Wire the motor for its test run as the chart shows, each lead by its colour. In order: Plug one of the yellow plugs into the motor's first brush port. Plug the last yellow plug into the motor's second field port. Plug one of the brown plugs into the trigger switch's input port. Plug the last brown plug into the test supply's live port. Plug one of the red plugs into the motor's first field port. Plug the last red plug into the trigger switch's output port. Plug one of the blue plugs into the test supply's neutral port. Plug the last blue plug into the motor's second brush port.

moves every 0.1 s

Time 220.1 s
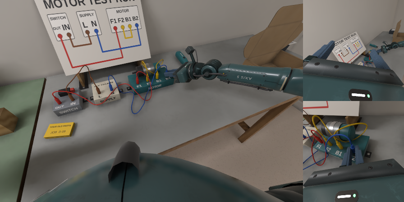C549 R518598380432549554562500578012e608550300 L427497304536507593583543464110e375561257 E491549

R500497500
hold
hold
hold
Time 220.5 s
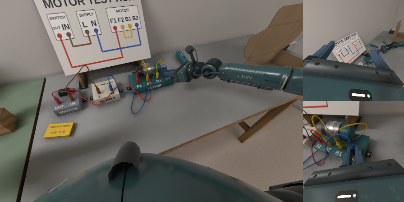C549 R518598379433551554562500578012e608550300 L427497304536507593583543464110e375561256 E491549

R500497499500499501516
hold
hold
hold
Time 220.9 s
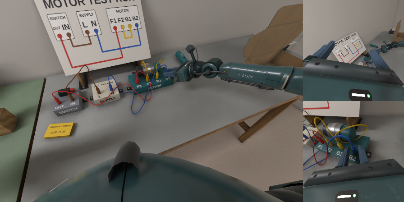C549 R518597380432550553562500579028e608550300 L427497304536507593583543464110e375561256 E491549

R502501499
R510494492
R518486483
R525476474
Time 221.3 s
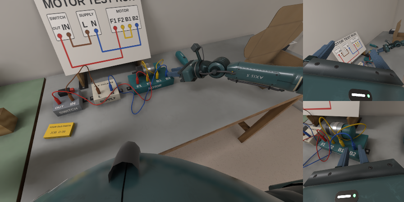C549 R523594375432550553562500579028e612548296 L427497304536507593583543464110e375561256 E491549

R527470466
R524466462
R520465461500500500500
R515470466
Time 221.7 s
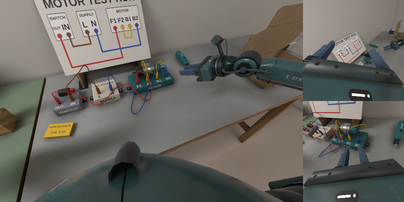C549 R533579360432550554562500578028e624542281 L427497304536507593583543464110e375561256 E491549

R510477474
R505486484
R502492492
R501497496
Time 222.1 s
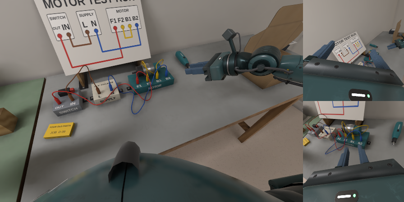C549 R535574353432550554562500579028e628540273 L427497304536507593583543464110e375561256 E491549

hold
hold
R500500500
hold
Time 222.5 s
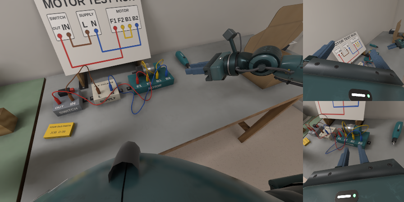C549 R535574353432550553562500579028e628540273 L427497304536507593583543464110e375561256 E491549

hold
hold
hold
hold
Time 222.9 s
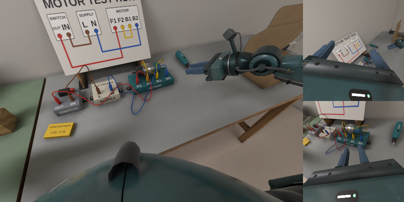C549 R535574353432550553562500579028e628540273 L427497304536507593583543464110e375561256 E491549

done
